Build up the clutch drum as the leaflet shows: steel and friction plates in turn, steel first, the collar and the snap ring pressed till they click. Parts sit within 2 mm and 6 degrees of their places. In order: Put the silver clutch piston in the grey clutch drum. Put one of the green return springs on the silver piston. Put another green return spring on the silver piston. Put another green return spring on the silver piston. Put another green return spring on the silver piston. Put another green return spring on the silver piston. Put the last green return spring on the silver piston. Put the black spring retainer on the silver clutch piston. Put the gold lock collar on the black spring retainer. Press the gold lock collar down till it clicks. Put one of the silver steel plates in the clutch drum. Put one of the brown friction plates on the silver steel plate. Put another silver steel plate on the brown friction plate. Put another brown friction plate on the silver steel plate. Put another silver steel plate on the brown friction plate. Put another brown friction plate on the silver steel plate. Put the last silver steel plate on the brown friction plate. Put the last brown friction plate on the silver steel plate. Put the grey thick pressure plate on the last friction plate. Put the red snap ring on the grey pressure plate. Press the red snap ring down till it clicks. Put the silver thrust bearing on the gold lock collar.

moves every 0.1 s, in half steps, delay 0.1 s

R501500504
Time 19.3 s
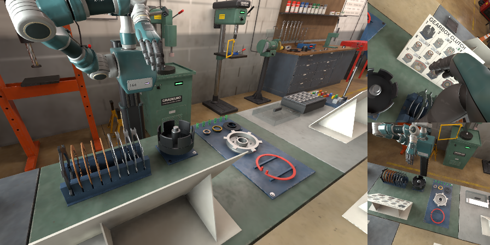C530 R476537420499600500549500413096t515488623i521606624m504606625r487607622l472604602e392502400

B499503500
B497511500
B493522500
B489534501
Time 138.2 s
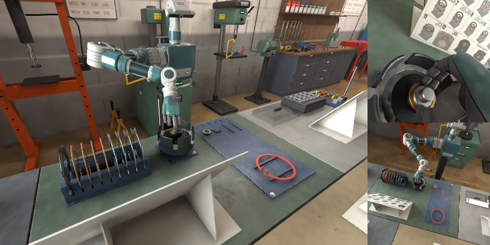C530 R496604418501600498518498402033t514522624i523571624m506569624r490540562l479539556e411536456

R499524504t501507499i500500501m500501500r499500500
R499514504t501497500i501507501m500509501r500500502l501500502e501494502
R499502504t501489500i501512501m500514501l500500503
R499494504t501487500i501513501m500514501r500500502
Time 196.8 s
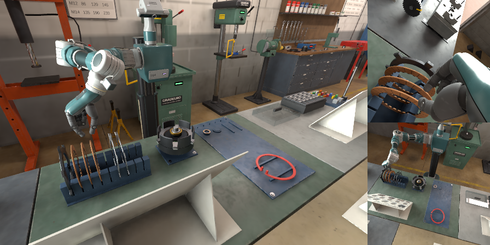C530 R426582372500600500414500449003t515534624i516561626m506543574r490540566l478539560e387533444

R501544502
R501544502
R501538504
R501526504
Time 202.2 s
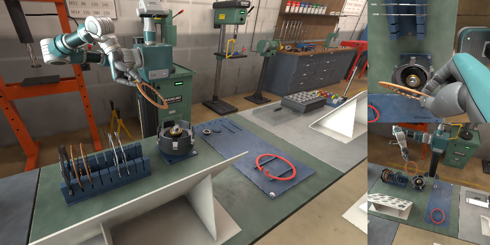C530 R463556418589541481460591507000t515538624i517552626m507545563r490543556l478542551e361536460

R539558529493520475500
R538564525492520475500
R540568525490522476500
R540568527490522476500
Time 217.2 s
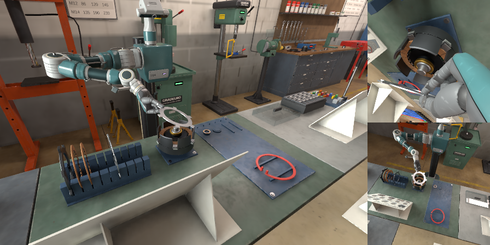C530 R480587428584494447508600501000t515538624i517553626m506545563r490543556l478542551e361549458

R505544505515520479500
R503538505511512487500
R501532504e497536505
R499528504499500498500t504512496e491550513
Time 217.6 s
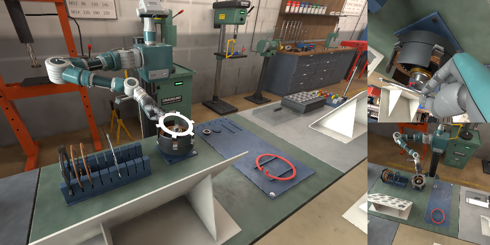C530 R481595428577490437520597510000t515538624i517553626m506545563r490543556l478542551e363555456

R495532505e489560520
R495526505502500506500e489538513
R495522505507500513500
R499514504514500521500
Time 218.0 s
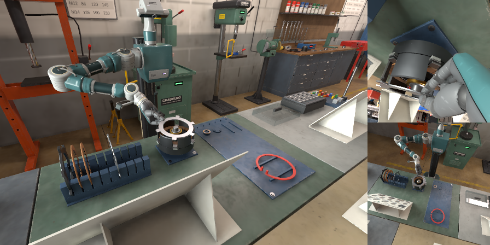C530 R480601428577493437518598511000t516539624i517552626m506545563r490543556l478542551e362563458

R501510502518500530500
R503506503522500536500
R503506503522500536500
R503508505522500536500
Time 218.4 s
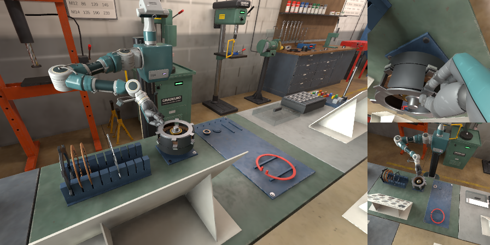C530 R480604428576520438495597525000t516539624i517552626m506545563r490543556l478542551e367560453

R503510503522500536500
R503512503517500527500
hold
hold
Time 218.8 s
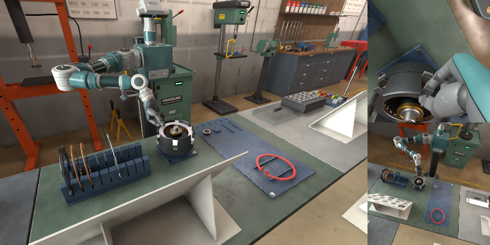C530 R480607428571540441478591535000t516539624i517552626m506545563r490543556l478542551e374558449

hold
Rt501509497i501491496
Rt500504499i500496499
Rt500499500i500501500
hold
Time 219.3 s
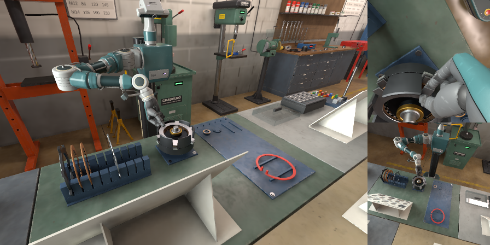C530 R480607428570539441478591534000t516539624i516554626m506545563r490543556l478542551e374558449

Rt501498500i501501499
Rt501497500i500501500
Rt500495500i499504499m500500501
Ri499505499m500501504r500499502l500499501
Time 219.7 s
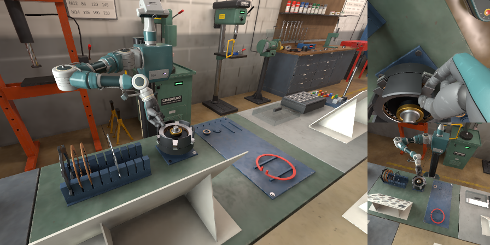C530 R480607428570539441478591535000t516536624i517557626m506545563r490543556l478542551e374558448

Rt499498500i499505499m500500505r500498506l501498505
Ri499505500m500499508r500498505l500498504
Ri498505500r500498504l501499506
Ri498505501m500500502r500498504
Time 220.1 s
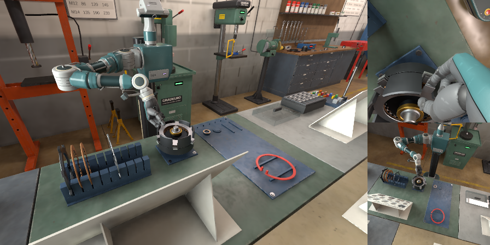C530 R480607428570539441478591534003t516534624i516559624m506544571r490541561l478539556e374558448

Rm500500502l501500504
R494502508m500500502r500500502l500500502
R487502512i498505501m500499503r500500502
R479502516r500501501
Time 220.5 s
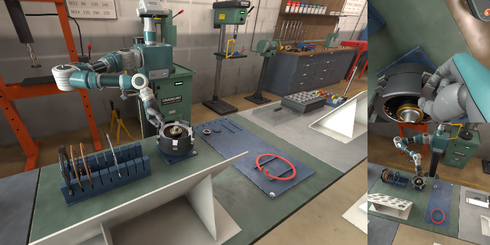C530 R478607429570539441478591534004t516534624i515561625m506544574r490539565l478539559e373558449

R477500516i499504501r500501501
R477500516i499503501r500501501
R479500516
R488498511i499500500
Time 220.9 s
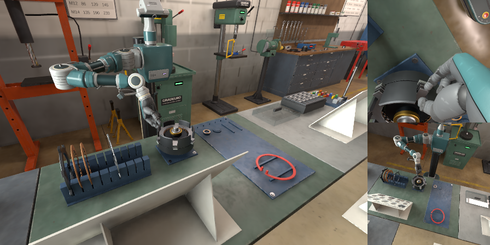C530 R474607432570539441478591534005t516534624i515564626m506543574r490540566l478539559e368558452

Ri500497500
hold
Ri500497499
R501498502501500502500
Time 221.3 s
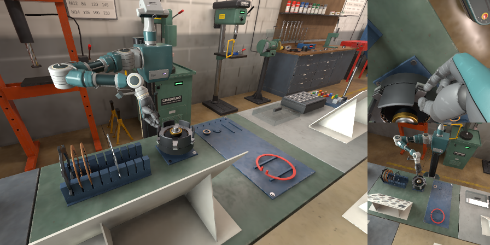C530 R473607432570540441478591535003t516534624i515561625m506543574r490540566l478539559e368558453

R497482503500494508500
R492462502500484516500
R488448503500478523500
R488446503500478525500
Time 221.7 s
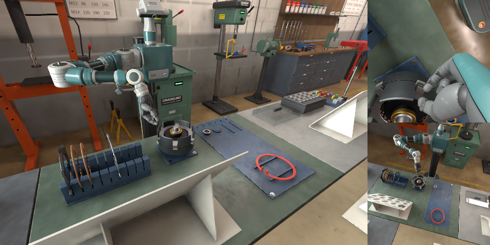C530 R471600432571548449463588531003t516534624i516560625m506543574r490540566l478539559e368555452

R490448501500478525500
R491452496502478522500
R489456490502478522500
R490460484502478524500e516474490
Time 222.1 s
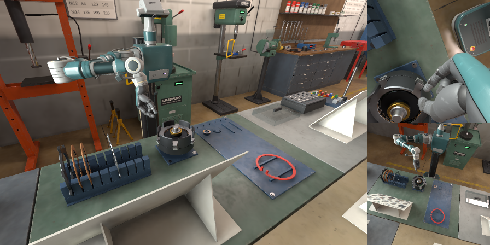C530 R469592431570558459447581526003t516534624i516560625m506543574r490540566l478539559e371550450

R490464476500478525500e520470489
R488468470500478525500e520478489
R487472466500478525500
R489472464500478525500
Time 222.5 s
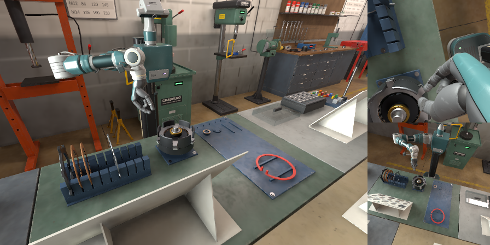C530 R466586426564571470431570516003t516534624i516560625m506543574r490540566l478539559e376546447

R488472460500476525500
R485472456501474527500
R482472453501474527500
R480474454499476527500
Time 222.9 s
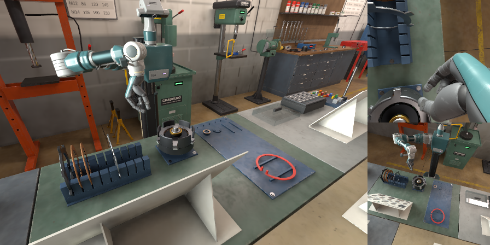C530 R462580416555582482417556503003t516534624i516560625m506543574r490540566l478539559e381542445

R476480455498478525500e517474495
R470484456500480523500e512470499
R466488455499480521500e505470503
R464494456499482521500e503474503
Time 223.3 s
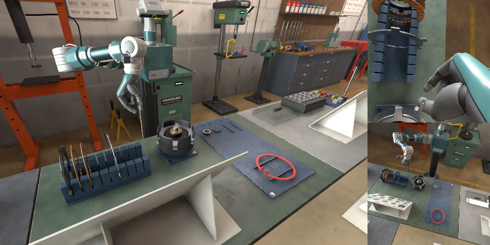C530 R456577407543590490410542489003t516534624i516560625m506543574r490540566l478539559e384537444

R458498451499482521500e500472506
R448502443499482521500e498476507
R441504439499480521500
R436504436500480523500
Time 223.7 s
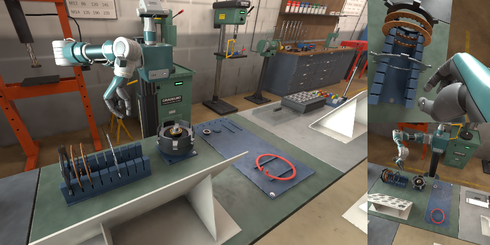C530 R445578395530595495407528477003t516534624i516560625m506543574r490540566l478539559e384532445

R436504436500478523500
R438506436500478523500
R438506438498478523500
R438506438498480523500
